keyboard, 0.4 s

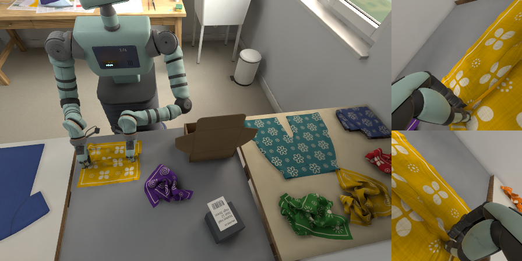R -448 910 455, 0 100 0, 15 0 -99, 0, tips 13 33 103, 18 45 104, 3 46 105. L -252 910 486, 0 100 0, -15 0 99, 0, tips 13 -32 106, 17 -43 105, 4 -40 105. Base. Camera 1704, 5 80 59, 100 -6 0

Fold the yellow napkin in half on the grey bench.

R> d1 r26 s3 middle 0 -1 0 L> r26 s3
